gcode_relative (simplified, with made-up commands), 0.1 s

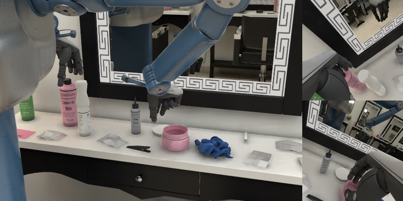R 363 -436 164, 24 17 -96, 97 -12 22, 28, tips 22 41 176, 33 91 177, 9 91 177, -14 57 92, -30 56 83. L 414 -52 272, 0 0 -100, -100 0 0, 136, tips 21 15 175, 30 -148 177, 6 -149 178, -18 -150 173, -40 -147 146. Camera -983 -801 746, 90 26 -35, 27 -96 -1

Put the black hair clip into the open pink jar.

T1 G91 G1 X-3.9 Y5.4 Z-10.6 A0.7 B-0.6 C-0.1 S20.7
T1 M100 (thumb) 0.3 7.5 -1.5
T1 M100 (index) -0.3 -3.1 -1.2
T1 M100 (middle) 0.0 -3.2 -1.2
T1 M100 (ring) 0.0 1.4 -3.9
T1 M100 (little) -1.0 0.6 -4.6
